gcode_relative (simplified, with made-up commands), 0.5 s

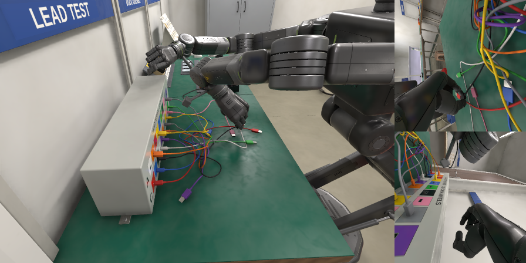R 728 -100 194, 84 34 -42, -17 91 38, 6, tips 17 32 106, 18 62 108, 6 43 74, -10 40 66, -21 39 59. L 410 8 38, -40 -42 -81, 50 -85 19, 1, tips 15 -37 124, 16 -62 126, 7 -45 63, -10 -43 56, -22 -42 50. Base. Camera 572 623 431, -2 -83 -56, -100 4 -2

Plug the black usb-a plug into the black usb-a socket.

T1 G91 G1 X0.0 Y0.0 Z0.0 A0.0 B0.0 C0.0 S6.1
T2 G91 G1 X-3.5 Y10.1 Z1.7 A3.1 B1.3 C-5.4 S0.0
T2 M100 (thumb) -0.3 4.8 3.1
T2 M100 (index) -1.2 -4.8 4.0
